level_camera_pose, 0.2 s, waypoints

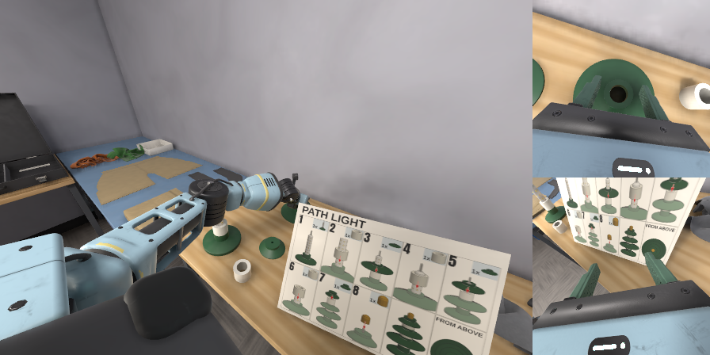R 310 386 39, -15 55 82, 98 0 18, 80. L 160 507 679, 40 71 58, 83 -1 -56, 68. Base. Head 43 29. Camera 1362, 0 48 88, 100 0 0
R578596260485555582598500518080 L540627420540571558583499444068 B500500500 E500500

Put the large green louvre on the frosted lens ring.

L540628420
